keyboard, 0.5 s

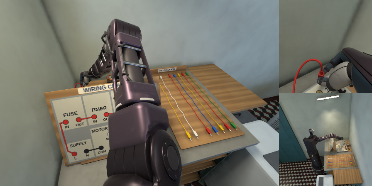R -312 444 542, -40 88 -24, -69 -13 71, 1, tips 13 30 104, 13 49 105, 6 38 53, -9 36 47, -19 35 43. Base. Head -80 42. Camera 561, 0 67 74, 100 0 0

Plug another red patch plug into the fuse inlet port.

> d6 f25 w16 k7 e8 l1 x1
